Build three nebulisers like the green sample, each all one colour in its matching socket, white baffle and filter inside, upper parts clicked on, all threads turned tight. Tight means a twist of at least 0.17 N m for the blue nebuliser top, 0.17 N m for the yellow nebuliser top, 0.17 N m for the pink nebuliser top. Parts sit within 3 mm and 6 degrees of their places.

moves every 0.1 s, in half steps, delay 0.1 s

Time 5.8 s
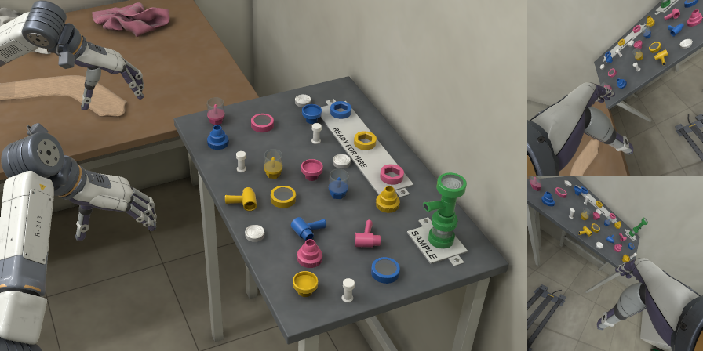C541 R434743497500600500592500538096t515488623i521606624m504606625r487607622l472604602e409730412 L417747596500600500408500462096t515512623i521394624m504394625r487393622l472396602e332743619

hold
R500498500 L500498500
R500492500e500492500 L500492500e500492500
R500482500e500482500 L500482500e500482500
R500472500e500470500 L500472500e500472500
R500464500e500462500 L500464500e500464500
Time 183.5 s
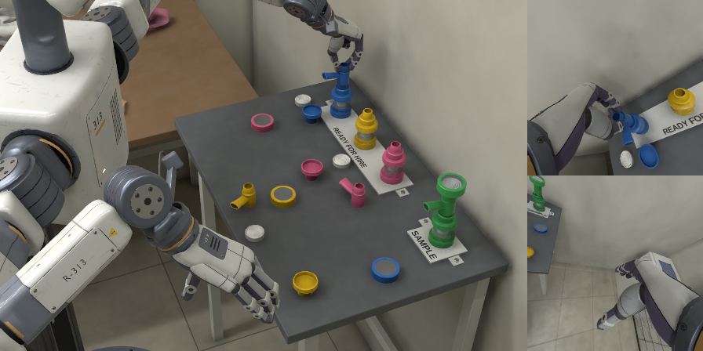C541 R487715433500600500599500487096t515488623i521606624m504606625r487607622l472604602e405696384 L544758647501600501410502457014t515470624i524442625m506440624r490457556l478458551e443700664

L499502502t500491498i499504499m500504499
L499506502
L499510502t501490498i499505499
L500514500t501489497i499506498m500505498
L500518500t501487497m500506498
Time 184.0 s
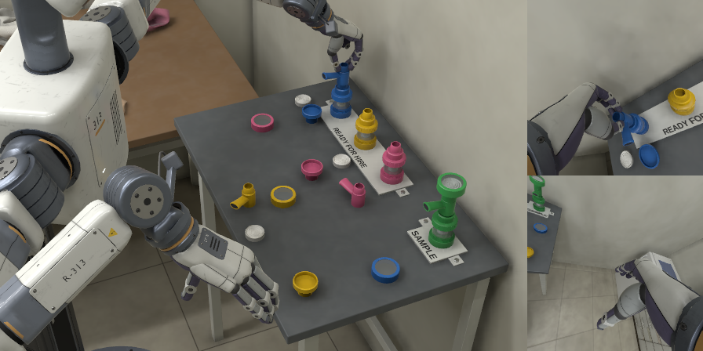C541 R487715433500600500599500487096t515488623i521606624m504606625r487607622l472604602e405696385 L544759647501600502409502458014t515470624i524441625m506440625r490457556l478458551e443700664

L499522502t501487496i499507497
L498526503
L498528503
L499528502i498506498
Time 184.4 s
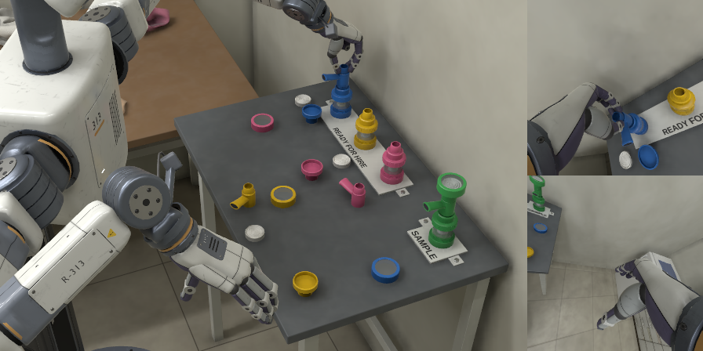C541 R487715433500600500599500487096t515488623i521606624m504606625r487607622l472604602e405696384 L544760646502600502409503458014t514470624i524442624m506440624r490457556l478458551e443700664

L499532502
L499536502i499505499
L498540503
L498542503
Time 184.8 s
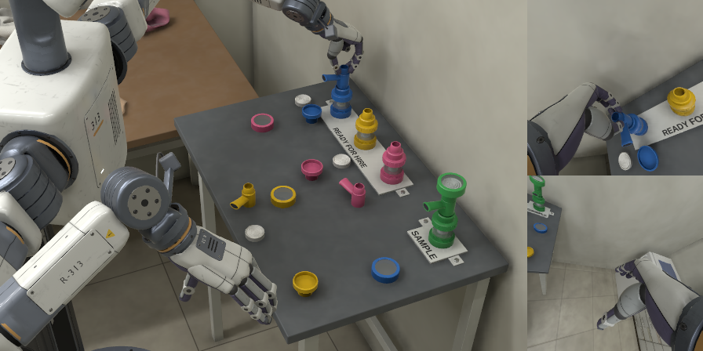C541 R487715432500600500599500487096t515488623i521606624m504606625r487607622l472604602e404696385 L544761646503600502409504458014t514470624i523442625m506441623r490457556l478458551e444700664

L497546505
L498544503
L496548502
L507506504499500502500
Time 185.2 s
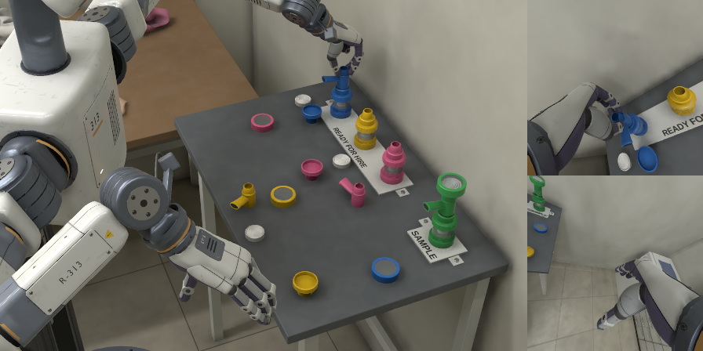C541 R486715432500600500599500487096t515488623i521606624m504606625r487607622l472604602e404696385 L544762646503600502409504458014t514471624i524443625m506441623r490457556l478458551e444700664

hold
hold
hold
R498500499
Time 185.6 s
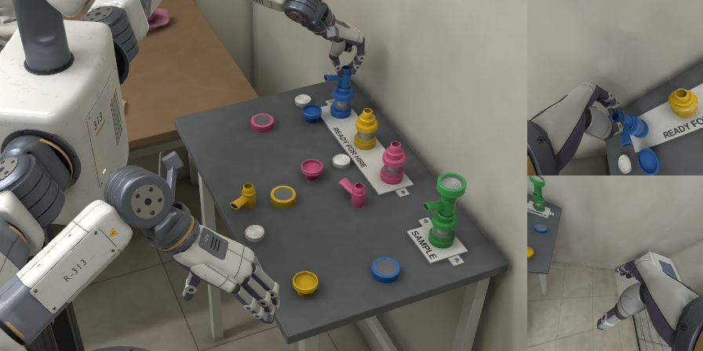C541 R488715433500600500599500487096t515488623i521606624m504606625r487607622l472604602e405697385 L545761647503600502409503458014t514470624i524442625m506440624r490457556l478458551e444700664

hold
hold
L502506501
L499504502
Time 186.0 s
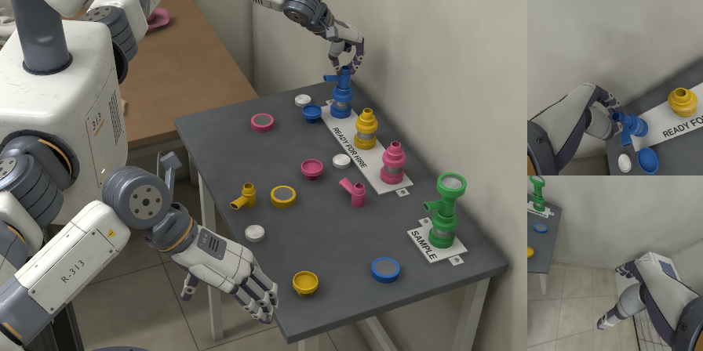C541 R487715433500600500599500487096t515488623i521606624m504606625r487607622l472604602e404697384 L545761647503600502409504458014t514470624i524442625m506440624r490457556l478458551e444700664

hold
Lm500506498
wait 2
L500502500t501492499i499503499m500504499
L500500500t500499500i500501500m500501500
Lt500502500i500498500m500498500
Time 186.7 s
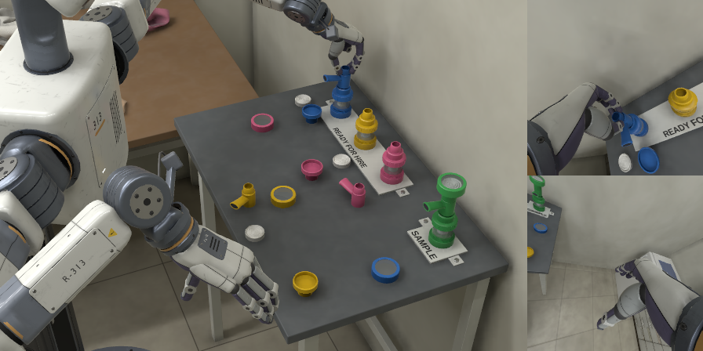C541 R487715433500600500599500487096t515488623i521606624m504606625r487607622l472604602e404697384 L545761647503600502409503458014t514471624i524442625m506440624r490457556l478458551e443700664

L502498501t500503500i500496500m500496500
L502486501t500507500i500488500m500491500r500501501l500501501
L499470497t500513500i500484500m500486500r500501502
L489456482t500510500r500502506l501502505
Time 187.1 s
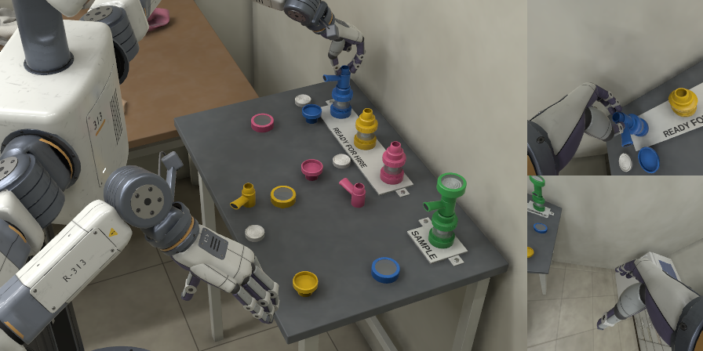C541 R487715433500600500599500487096t515488623i521606624m504606625r487607622l472604602e404697384 L545760647502600502409503458023t514474624i524437625m506436625r490457556l478458551e443700664

L474454465500496500500t501504500r500501504l501501504
L456472436502492501500t501499500r500501507l501501506
L440496415502486504500m500500501r500501505
L434514402501482505500t500499500l501501503
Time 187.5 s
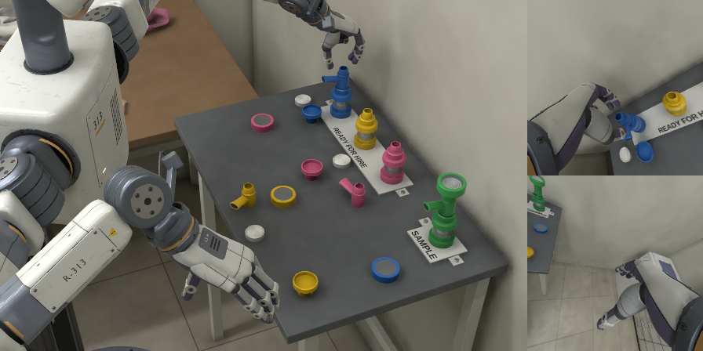C541 R487715433500600500599500487096t515488623i521606624m504606625r487607622l472604602e404696384 L540752641503600502411503455043t515483624i524424625m506424625r490459562l478460556e441700664

L435520400500480504500l500500502
L433524400500480504500r500500501l500500501
L432526401501480505500e554488482
L430526400501480505500e572484474
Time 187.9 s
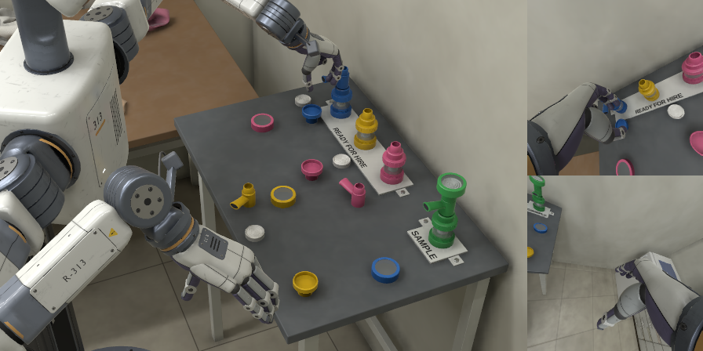C541 R487715433500600500599500487096t515488623i521606624m504606625r487607622l472604602e404696385 L525756619500600503418501443042t515482624i524424625m506425626r490460566l478461559e448699662

L433526400501480505500e585482468
L433526400500480507500e600484454
L435526400500480507500e609488443
L433526399499480506500e612500428
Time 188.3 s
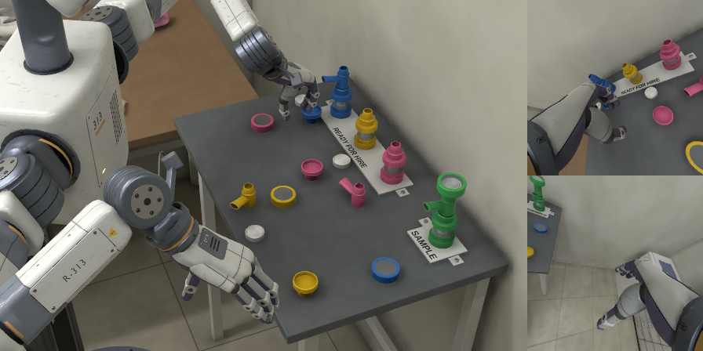C541 R487715433500600500599500487096t515488623i521606624m504606625r487607622l472604602e404696385 L513760602497600504425500433042t515482624i524424625m506425626r490460566l478461559e461696657

L432528401499480506500e612508417
L432528401499480506500e613504399
L434530402500480504500e614486377
L439540410500484504500e599496375
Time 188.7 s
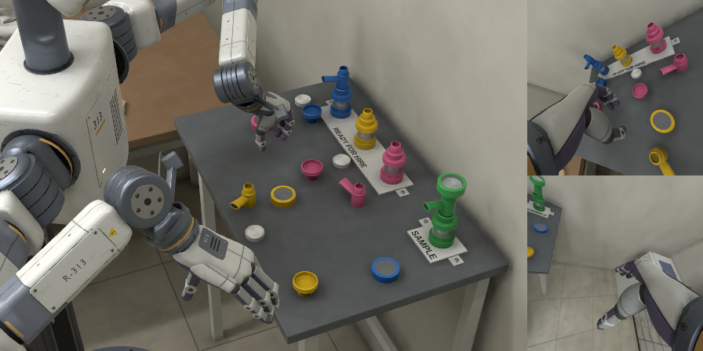C541 R487715433500600500599500487096t515488623i521606624m504606625r487607622l472604602e404696384 L498766580493600502436497423042t515482624i524424625m506425626r490460566l478461559e489696635

L450548426500488504500e573516388
L467550453
L484540479499496502500
L496524495
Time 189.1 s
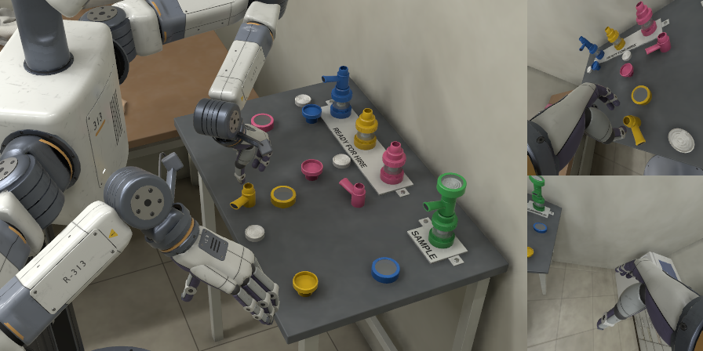C541 R487715433500600500599500487096t515488623i521606624m504606625r487607622l472604602e404696385 L490774567491600502442497419042t515482624i524424625m506425626r490460566l478461559e499699620

hold
hold
hold
hold
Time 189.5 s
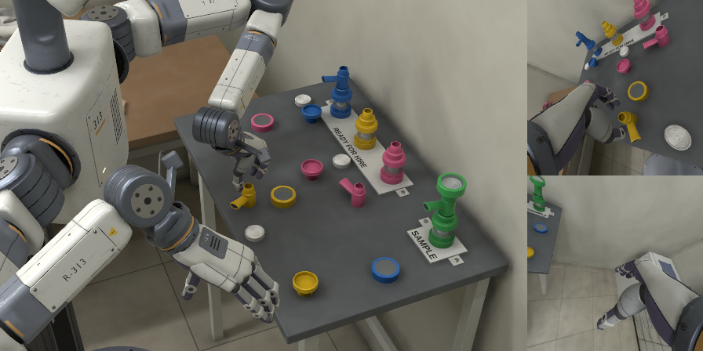C541 R487715433500600500599500487096t515488623i521606624m504606625r487607622l472604602e404696384 L489777567490600502443496418042t515482624i524424625m506425626r490460566l478461559e500701618

hold
L500510500t500495500i500505500m500506500
L500520500
L500526500i500505500m500506500
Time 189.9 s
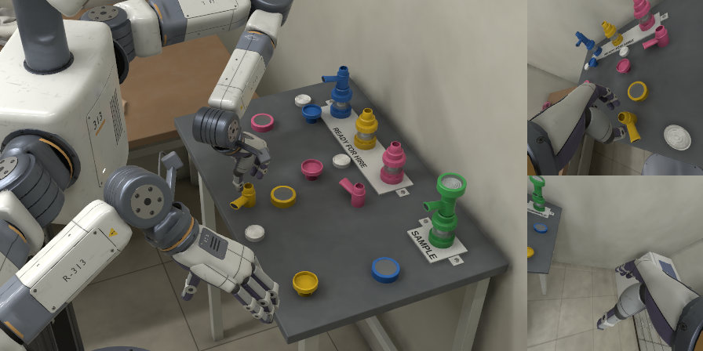C541 R487715433500600500599500487096t515488623i521606624m504606625r487607622l472604602e404696385 L489778567490600502443496418037t515480624i524427625m506428626r490460566l478461559e500702618

L500524500t500496500i500505500m500506500
L500514500t500496500i500505500m500506500
Lt500496500i500505500m500506499
Lt500496500i500505500m500506499
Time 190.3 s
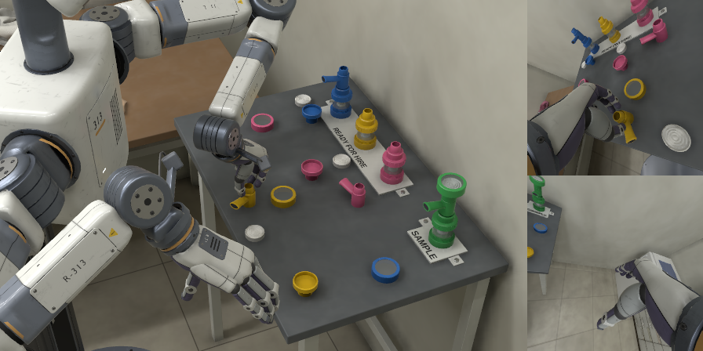C541 R487715433500600500599500487096t515488623i521606624m504606625r487607622l472604602e404696385 L489782567490600502443496418027t515475624i524432625m506434626r490460566l478461559e500704618

Lt500496500i500505500m500505500
Lt500496500i500505500m500505500
L502498501t499500500i500505500m500500501
L502488501i500505500m500499500
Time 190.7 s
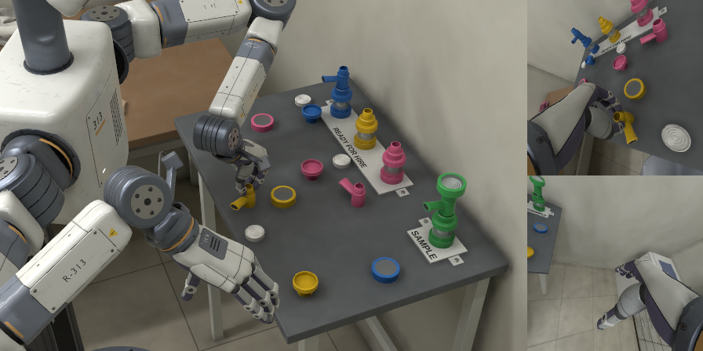C541 R487715433500600500599500487096t515488623i521606624m504606625r487607622l472604602e404696385 L489782567490600502443496418017t515472625i524439625m506440626r490460566l478461559e500704618

L505474503t500498500i500502500m500502500
L522454515500504500500t501491498i499502499m500505498r500500499
L542440531500508500500t502486496i499503498m500507497r500500497l501500497
L563442550500514500500t501489497m500505497e452436576
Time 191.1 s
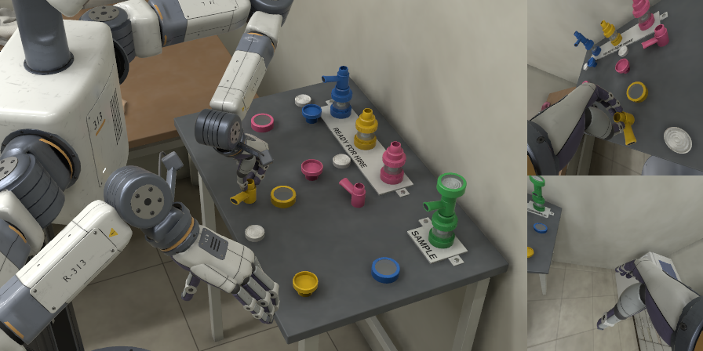C541 R487715433500600500599500487096t515488623i521606624m504606625r487607622l472604602e404696385 L492776568490600502441496419016t515472625i524441626m506441626r490460565l478461559e497698623

L580450562500520500500t501489497i499505498r500500497
L589458567500524500500t501490498r500500497l501500498
L589464567500524500500m499506498l501500498
L589466570501524498500t501488497i499506498m499507498r500500497l500500498
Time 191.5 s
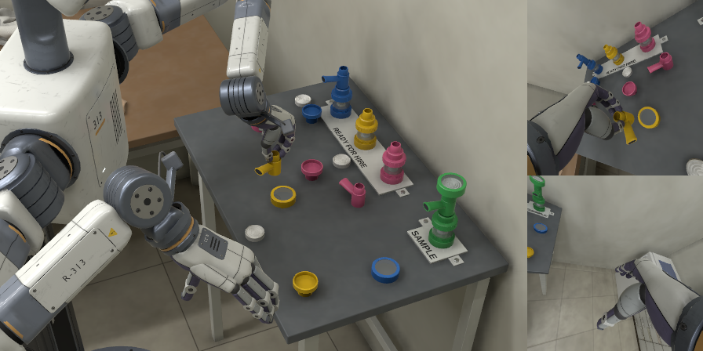C541 R487715433500600500599500487096t515488623i521606624m504606625r487607622l472604602e404696385 L505767579490599503433495426015t515470624i524440625m507441625r490460562l479461556e488690636

L588466569501524498500t501486496i499507498m499507497l500500498
L589466567501526498500r500499497l500500498
L589464567501526498500i498507498m500507497l500499498e449492537
L589466567500524500500t501486496r500499498l500499498
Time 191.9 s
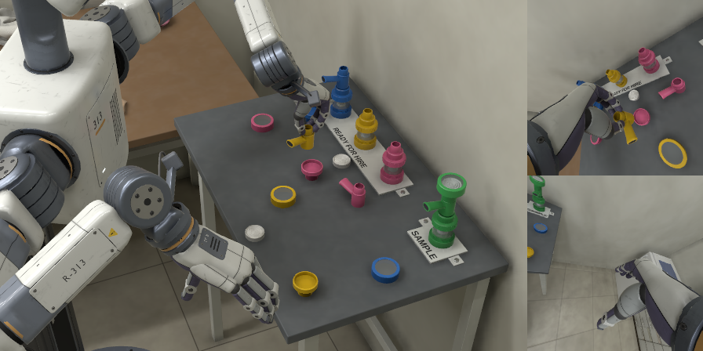C541 R487715433500600500599500487096t515488623i521606624m504606625r487607622l472604602e404696385 L523760592491599504421496439014t516470624i524441625m506441625r490460559l479460553e475689648

L589466567500524500500r500499498
L589466567501524498500
L587470566501524498500r500499499l500499499
L582484563501520498500
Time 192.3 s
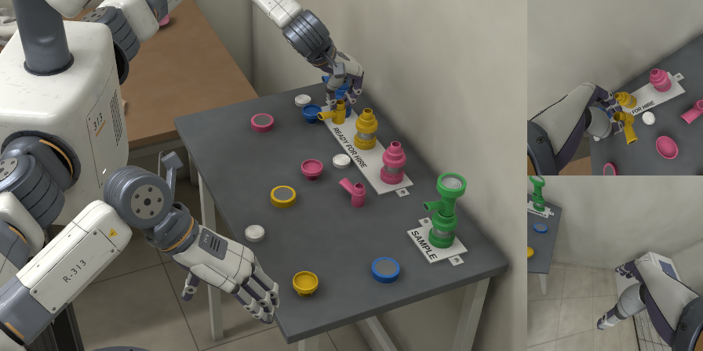C541 R487715433500600500599500487096t515488623i521606624m504606625r487607622l472604602e405697384 L541753606492599506412495452014t516470624i523440625m506441625r490459557l478459552e468688653

L572502555501514498500e506500497
L548520537e510500494
L523528516500502500500
L505522503
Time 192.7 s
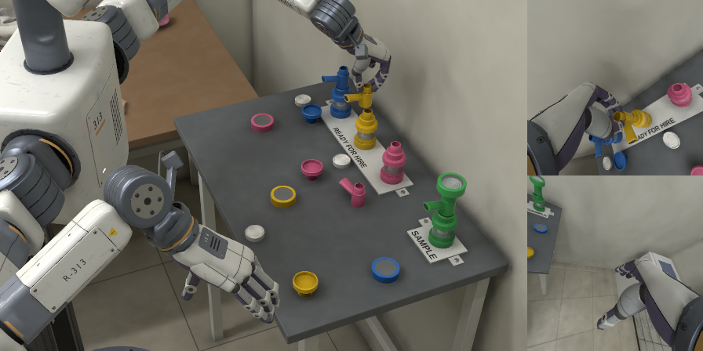C541 R488715433500600500599500487096t515488623i521606624m504606625r487607622l472604602e404696385 L555752617493600507408496462014t516470624i523440625m506441625r490458556l478459551e468688652

Lr499499499
hold
hold
hold
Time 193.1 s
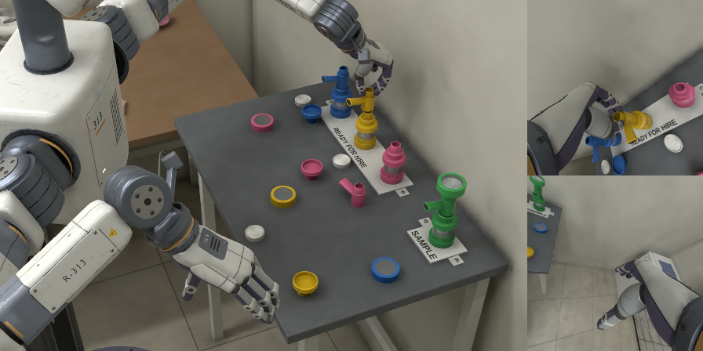C541 R487715433500600500599500487096t515488623i521606624m504606625r487607622l472604602e404696385 L556755617493599507408496462014t516470624i523440625m506441625r490457556l478459551e469689652

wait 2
L500502500501502498500
L503502499500506496500
L503506499500508496500
L502508501
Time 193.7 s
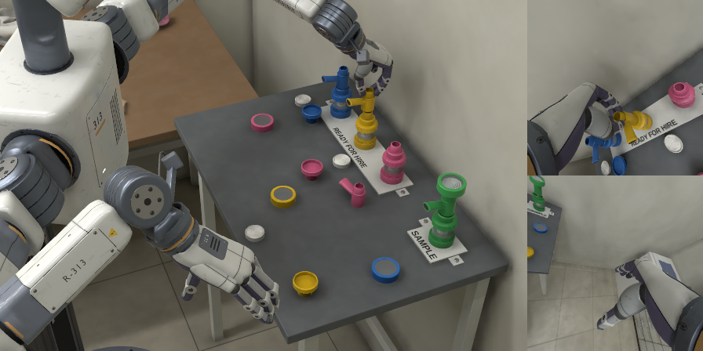C541 R487715433500600500599500487096t515488623i521606624m504606625r487607622l472604602e404696385 L556755617495600507407498464014t516470624i523440625m506441625r490457556l478458551e468690652

L500510500
L500512500
L500512500
L500512500
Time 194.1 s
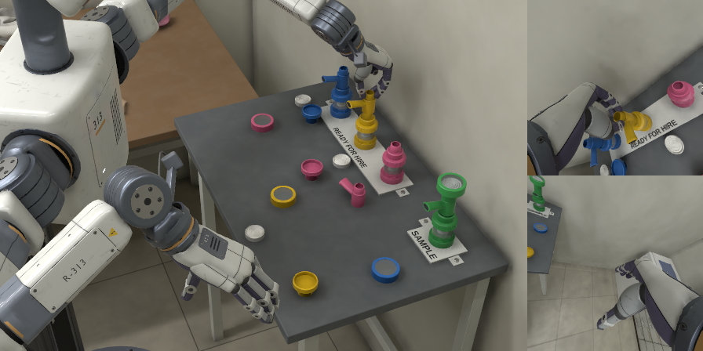C541 R487715433500600500599500487096t515488623i521606624m504606625r487607622l472604602e404696385 L556758617495600507406498465014t516470624i523440625m506441625r490457556l478458551e469690652

L500508500
Lt500486496
hold
hold
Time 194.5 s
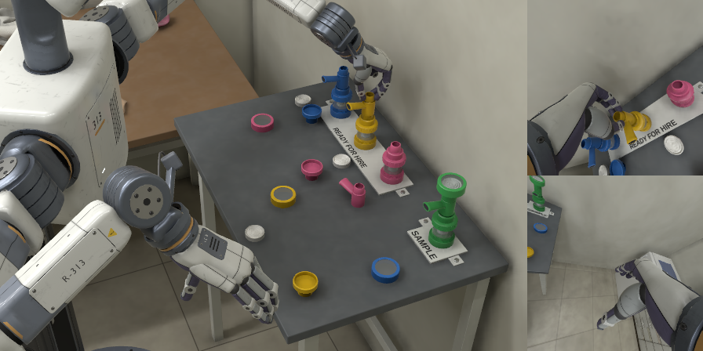C541 R487715433500600500599500487096t515488623i521606624m504606625r487607622l472604602e404696385 L556758617496600507406498465014t515470624i523440625m506441625r490457556l478458551e469690652

L500508500
L500512500
L500516500
L499520502
L499522502
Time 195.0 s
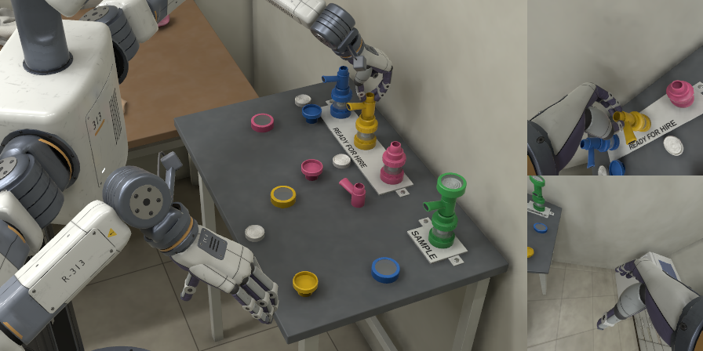C541 R487715433500600500599500487096t515488623i521606624m504606625r487607622l472604602e404696385 L556759617496600507406499465014t515470624i523441625m506441625r490457556l478458551e469691652

L501524503
L499526502
L498530503
L498534503
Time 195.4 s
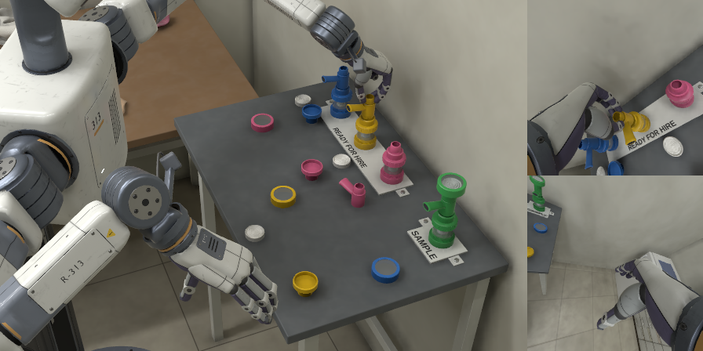C541 R487715433500600500599500487096t515488623i521606624m504606625r487607622l472604602e404696385 L556760617497600507406499465014t514471624i523441625m506442624r490457556l478458551e469691652

L498536503
L498540503
L498538503
L495542504
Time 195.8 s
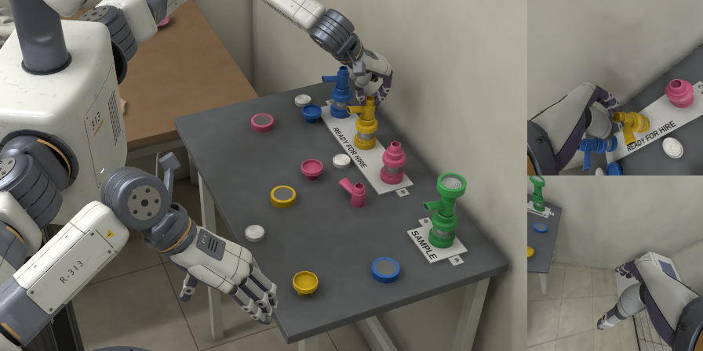C541 R487715433500600500599500487096t515488623i521606624m504606625r487607622l472604602e404696385 L557761616497600508406500465014t514471624i523442625m506443624r490457556l478458551e470692652

L494546506
L496550507
L507506504499500502500
L507506504
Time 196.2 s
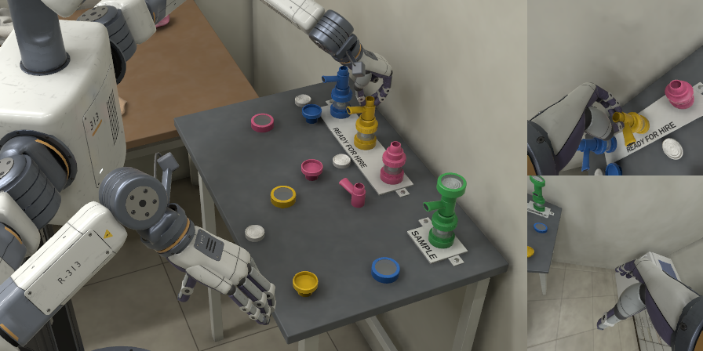C541 R486715432501600500599499487096t515488623i521606624m504606625r487607622l472604602e404697384 L557762616498600507406501465014t513472624i523443624m506443623r490457556l478458551e470692652

hold
hold
hold
hold
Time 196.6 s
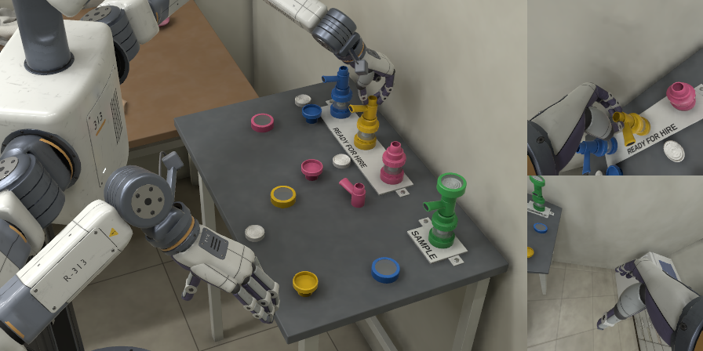C541 R487715433500600500599500487096t515488623i521606624m504606625r487607622l472604602e405697385 L558761617498600507406500465014t514471624i523442625m506442625r490457556l478458551e470692652

L502508501
L502504501
hold
hold
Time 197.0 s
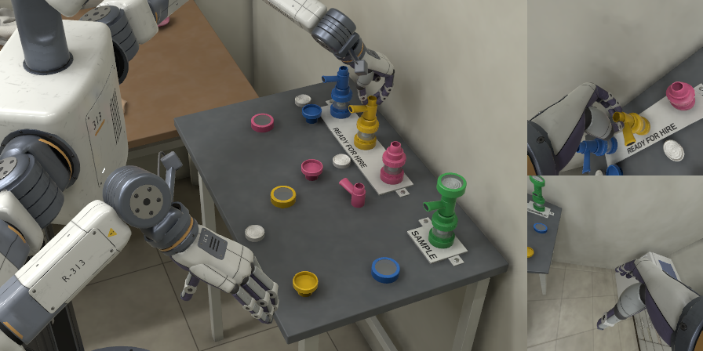C541 R487715433500600500599500487096t515488623i521606624m504606625r487607622l472604602e404696384 L558761617498600507406500465014t514471624i523442625m506442625r490457556l478458551e470692652

L499502502t502489497i499504498m500505498
L499500502t501496499i500502499m500502499
Lt500501500i500499500m500499500
L500498500t500503500i500497500m500497500
L500488500t500505500i500495500m500495500
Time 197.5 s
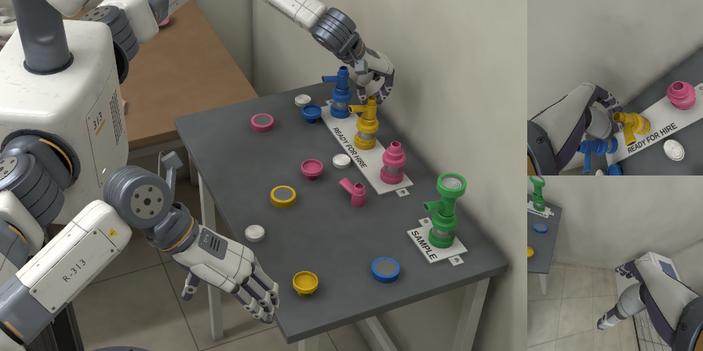C541 R487715433500600500599500487096t515488623i521606624m504606625r487607622l472604602e404696385 L558761617497600507406500465017t514473624i524441625m506441625r490457556l478458551e469692652

L499476497t500513499i500483500m500482500r500501504l500501504
L496462486500504500500t501510500i500486501m500485501r500501503l500501503
L494460471500512500500t501504500r500502507l501502506
L489476443498530499500r500501504l501501503e497490501
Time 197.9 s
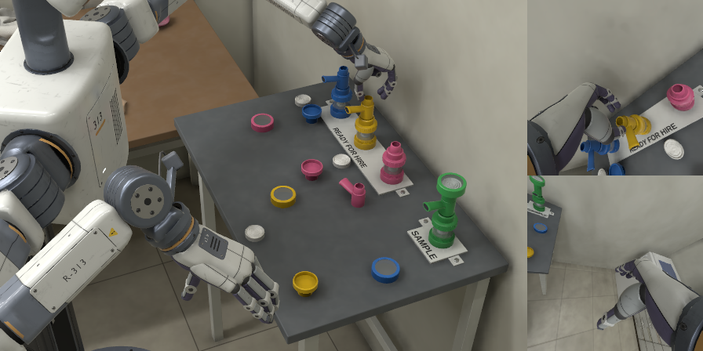C541 R487715433500600500599500487096t515488623i521606624m504606625r487607622l472604602e404696384 L557757616497600507406500466041t514483624i524427625m506427625r490458559l478459553e469691652

L483502417497550498500l500500503e501494498
L480526401496564500500r500500502l500500502
L478536398496570500500l501501502
L478540398495572501500r500500502l501501502
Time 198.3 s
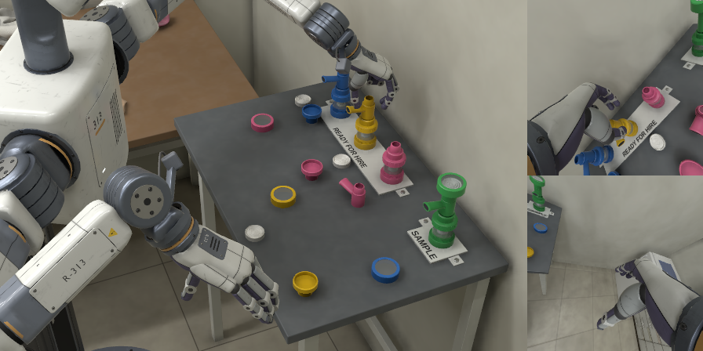C541 R487715433500600500599500487096t515488623i521606624m504606625r487607622l472604602e404696385 L554757599500600506400500501042t515482624i523425626m506424626r490459563l478460558e470691652

L478542398495572501500r500500502
L481546400495572501500e534504476
L482550402495570501500e540502470
L485556418495560501500
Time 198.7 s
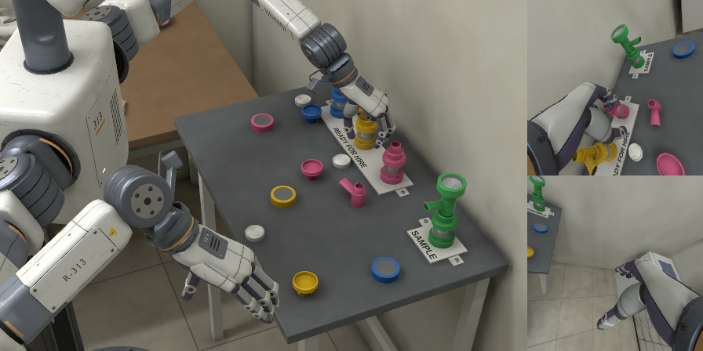C541 R487715433500600500599500487096t515488623i521606624m504606625r487607622l472604602e404696384 L550765579501600502412500548042t515482624i523425626m506424626r490459565l479461559e476692647

L488560436496546502500
L492552461497528501500
L495538481
L498520496
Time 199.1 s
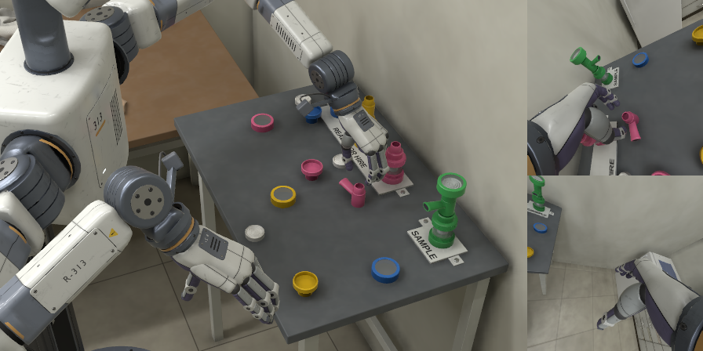C541 R488715433500600500599500487096t515488623i521606624m504606625r487607622l472604602e405697385 L548776567501600500429500571042t515482624i523425626m506424626r490459565l479461559e482695642

L498508499499500502500
L500502500
hold
hold
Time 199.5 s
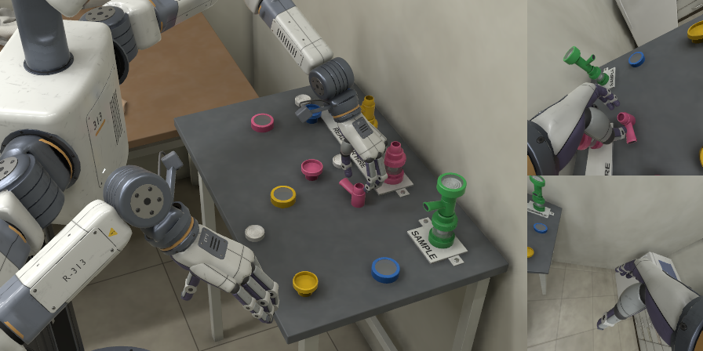C541 R487715433500600500599500487096t515488623i521606624m504606625r487607622l472604602e405697384 L548777567500600500430500571042t515482624i523425626m506424626r490459565l479461559e482696642

L500510500t500495500i500506500m500505500
L498518499
L498524499t500495500i500506500m500506500
L500524500t500496500i500506500m500506500
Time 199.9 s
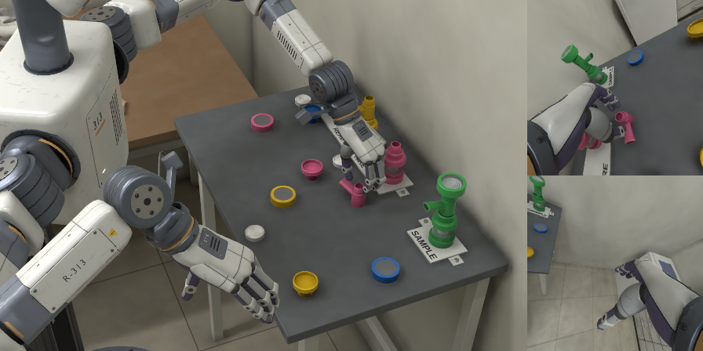C541 R487715433500600500599500487096t515488623i521606624m504606625r487607622l472604602e404697385 L547780567500600500430500571033t515478624i523431626m506429626r490459565l479461559e483697642

L499516502t500496500i500506500m500506500
Lt500496500i500506500m500506500
L500500500501500498500t500496500i500507500m500506500
L500498500t500496500i500506500m500506500
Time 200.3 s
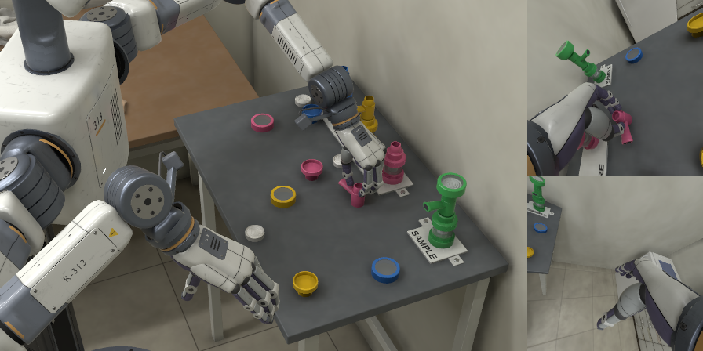C541 R487715433500600500599500487096t515488623i521606624m504606625r487607622l472604602e404697385 L547782567500600500429500571022t515474624i523437626m506436626r490459565l479461559e483698641

L500488500t500495500i500507500m500506500
L502472501500496500500t500500499i500507499m500501499
L508450507500476500500t500496499i500503499m500502499e492474507
L514432512500454500500t501489497i499504498m500504498r500500499l500499498
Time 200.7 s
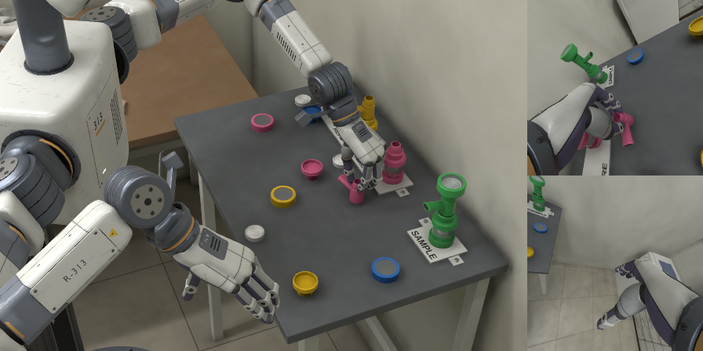C541 R488715433500600500599500487096t515488623i521606624m504606625r487607622l472604602e404697385 L548779567500600500428500569017t515473625i524443626m506440626r490459565l479461559e483697642

L526424524500434500500t502484496i499505497m500506497r500500497l501500497
L534426533500420500500t502485496i498506497l501499497
L542434540500414500500i498507497m499507497r500500497l501499497e509480489
L549438544500414500500r500500497e515472481
